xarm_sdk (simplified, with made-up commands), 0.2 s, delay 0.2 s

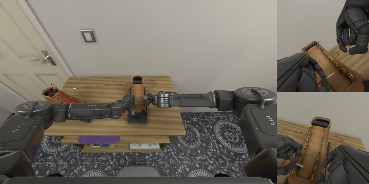R 502 -39 157, -3 49 -87, 98 -14 -12, 7, tips 15 26 90, 15 53 91, 6 36 62, -8 34 56, -18 33 50. L 518 31 134, 25 -29 -92, -93 19 -31, 0, tips 15 -31 90, 16 -45 92, 6 -38 54, -9 -36 48, -18 -35 44. Base. Head 0 50. Camera 131 0 714, 64 0 -77, 0 -100 0
right.set_servo_cartesian([502.2, -39.4, 156.6, -172.3, -28.2, 78.1])
right.set_gripper_position(69)
right.move_thumb(14.8, 25.6, 90.2)
right.move_index(14.7, 53.2, 91.3)
right.move_middle(5.6, 36.4, 62.0)
right.move_ring(-8.1, 34.2, 55.7)
right.move_little(-17.8, 32.7, 50.0)
left.set_servo_cartesian([518.1, 31.4, 134.4, -161.5, -13.2, -105.8])
left.set_gripper_position(0)
left.move_thumb(14.9, -30.8, 89.9)
left.move_index(16.2, -44.5, 91.6)
left.move_middle(5.6, -37.8, 53.7)
left.move_ring(-8.7, -35.6, 48.0)
left.move_little(-18.0, -34.8, 43.5)
base.move(0.0, 0.0, 0.0)
head.move(0.1, 50.1)

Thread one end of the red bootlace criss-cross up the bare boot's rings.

right.set_servo_cartesian([501.5, -36.7, 128.9, -172.1, -28.4, 73.4])
right.set_gripper_position(73)
right.move_thumb(14.7, 25.2, 90.1)
right.move_index(14.6, 53.1, 91.3)
right.move_middle(5.6, 35.9, 62.1)
right.move_ring(-8.2, 34.2, 55.8)
right.move_little(-17.6, 32.7, 50.1)
left.set_servo_cartesian([514.0, 11.8, 110.2, -162.0, -13.8, -105.2])
left.move_thumb(14.7, -34.7, 88.1)
left.move_index(16.7, -41.0, 89.7)
left.move_middle(5.7, -37.8, 53.7)
left.move_ring(-8.8, -35.7, 47.7)
left.move_little(-17.5, -34.4, 43.8)
head.move(0.0, 50.0)
